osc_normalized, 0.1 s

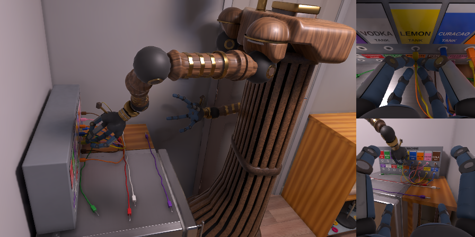R 318 -181 155, 88 45 17, 44 -59 -68, 195, tips 0 -110 179, 109 0 179, 0 109 179, -109 0 179. L 741 163 156, 74 16 -65, 60 -60 54, 19, tips 0 18 179, 18 1 179, 0 -20 179, -19 1 179. Base. Camera 485 1170 810, -11 -88 -45, -99 7 10

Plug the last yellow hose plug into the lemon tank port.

[0.000, 0.000, 0.000, 0.000, 0.000, 0.000, -1.00, 0.000, 0.000, 0.000, 0.000, 0.000, 0.000, 0.000, 0.000, 0.000, 0.000, 0.000, 0.000, -0.011, 0.000, -0.001, 0.005, -0.001, 0.000, 0.79, 0.000, -0.017, -0.002, 0.000, 0.000, 0.000, 0.002, 0.009, -0.003, 0.008, 0.002, -0.003, 0.000, 0.000, 0.000]
